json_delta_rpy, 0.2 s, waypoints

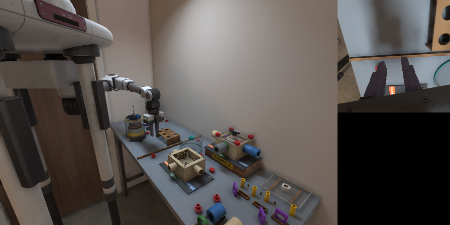R 420 -290 112, 0 1 -100, 76 -64 0, 26. Base. Camera -359 -486 491, 94 13 -31, 13 -99 -2

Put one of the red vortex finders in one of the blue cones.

{"arm": {"position": {"x": -46.9, "y": -6.3, "z": -29.0}, "rotation": {"roll": -0.4, "pitch": 0.3, "yaw": -4.5}}}
